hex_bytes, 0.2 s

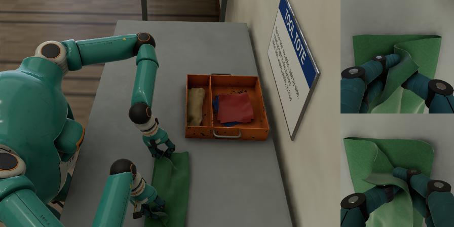R -46 993 532, 37 93 -2, -93 37 4, 0, tips 0 -1 144, 12 2 147, -12 1 146. L -13 992 756, 37 93 -3, 93 -37 -5, 0, tips 0 1 144, 12 -4 147, -12 -4 148. Base. Camera 1022, 0 71 70, 100 0 0

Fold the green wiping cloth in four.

7FF7FD7F5800800800FFF8006798B980097189180095B883800800800800800800FED8009918C880069D88C80069A890800800800
